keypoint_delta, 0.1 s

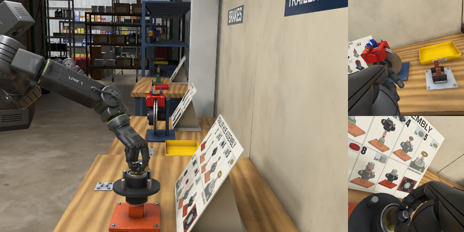R -98 366 1030, -1 100 0, 84 1 -54, 20, tips 11 23 104, 20 57 105, 5 55 105, -8 36 47, -18 35 43. L -425 326 1997, 16 94 -30, -89 1 -46, 37, tips 12 -5 95, 13 -73 96, 5 -36 62, -9 -34 55, -18 -33 49. Base. Camera 1368, 1 21 98, 100 -2 0

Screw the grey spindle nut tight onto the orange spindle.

R500500502517500492489499504t505520493i497485495m500492497r500500500l500500500 L500500501496500497504500501t500500500m500500499l500500500 B500500500
